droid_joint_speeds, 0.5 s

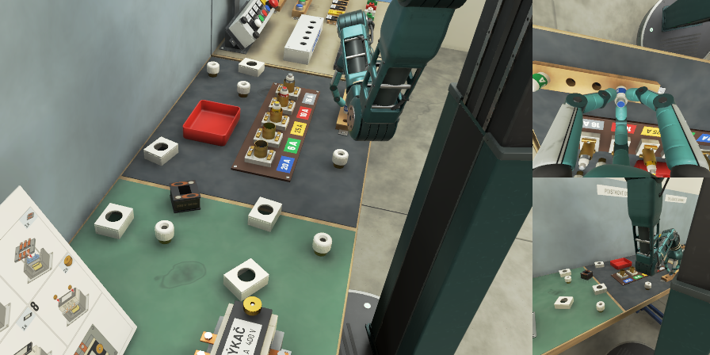R joints 90 12 105 -24 -84 -146, 33 -410 50, 0 0 -100, 63 78 0, 17, tips 0 -17 152, 14 8 152, -15 8 152. Torso joints 667. Base. Camera 423 771 749, -12 -77 -62, -99 10 8

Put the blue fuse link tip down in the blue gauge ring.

[-0.15, -0.05, 0.40, 0.04, -0.32, -0.18, 0.99, 0.000, 0.001, -0.003, -0.001, 0.000, -0.002, 0.003, -0.002, -0.002, 0.000, 0.000, 0.000, 0.000]
